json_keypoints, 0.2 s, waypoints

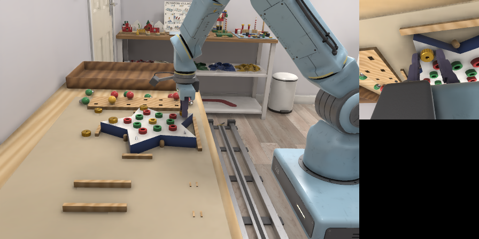R 447 -213 823, 0 0 -100, -10 99 0, 31. Base. Camera 497 737 1181, -4 -92 -38, -100 3 3
{"arm": {"points": [446.3, -213.0, 943.1, 449.5, -238.8, 823.1, 444.3, -187.8, 823.0]}, "base": [0.0, 0.0, 0.000]}

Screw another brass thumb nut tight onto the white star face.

{"arm": {"points": [452.9, -211.0, 943.0, 467.2, -232.7, 823.1, 439.9, -189.3, 823.0]}}
